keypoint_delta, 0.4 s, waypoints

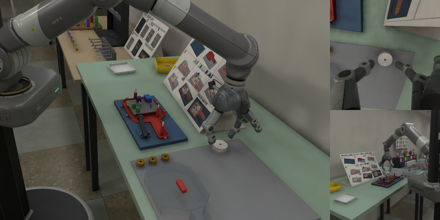R 233 529 765, 0 100 0, 88 0 48, 55, tips 0 -40 176, 30 124 157, 0 38 178, -30 125 157. Base. Camera 1450, 5 51 86, 100 -9 0

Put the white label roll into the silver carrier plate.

R499532501498500497506499501t500499500i500500501m500500500r500499500 B500500500
